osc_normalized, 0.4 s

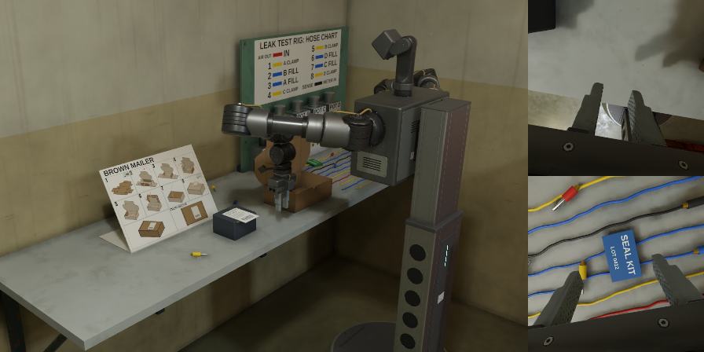R 585 -631 915, 36 -1 -93, -3 -100 0, 80. L 365 264 881, 0 0 -100, 0 -100 0, 30. Base. Camera -905 1781 1721, 63 -70 -34, -74 -67 1

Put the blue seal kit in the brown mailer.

[0.004, -0.009, -0.203, -0.009, 0.011, -0.001, -0.45, 0.000, 0.000, 0.000, 0.000, 0.000, 0.000, 0.45, 0.000, 0.000, 0.000]
